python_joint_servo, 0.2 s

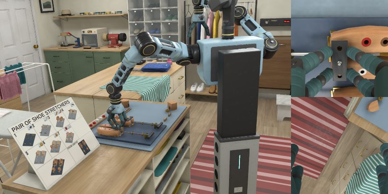R joints 134 -13 -120 35 147 -105 -45, 468 62 1375, 0 0 -100, 0 100 0, 112, tips 19 -66 131, 19 66 131, -19 66 131, -19 -66 131. L joints 52 134 -114 101 -63 37 8, 17 638 956, 1 -1 -100, 49 87 0, 17, tips 19 17 131, 19 -17 131, -19 -16 131, -19 17 131. Torso joints 828. Base. Camera -1503 590 1605, 95 -7 -31, -9 -99 -5
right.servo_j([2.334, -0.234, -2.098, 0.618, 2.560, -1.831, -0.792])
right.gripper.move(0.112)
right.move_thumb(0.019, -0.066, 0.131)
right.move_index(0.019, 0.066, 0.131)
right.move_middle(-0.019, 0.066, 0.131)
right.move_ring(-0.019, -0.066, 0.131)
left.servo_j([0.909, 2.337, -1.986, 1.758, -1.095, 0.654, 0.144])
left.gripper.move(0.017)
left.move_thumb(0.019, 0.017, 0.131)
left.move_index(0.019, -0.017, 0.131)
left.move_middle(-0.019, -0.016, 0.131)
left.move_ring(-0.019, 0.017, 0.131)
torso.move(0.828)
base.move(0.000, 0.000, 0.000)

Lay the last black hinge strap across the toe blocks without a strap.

right.servo_j([2.334, -0.233, -2.098, 0.619, 2.560, -1.830, -0.792])
left.servo_j([0.910, 2.332, -1.991, 1.757, -1.096, 0.647, 0.146])
left.gripper.move(0.003)
left.move_thumb(0.019, 0.015, 0.130)
left.move_index(0.019, -0.013, 0.130)
left.move_middle(-0.019, -0.013, 0.130)
left.move_ring(-0.019, 0.014, 0.130)
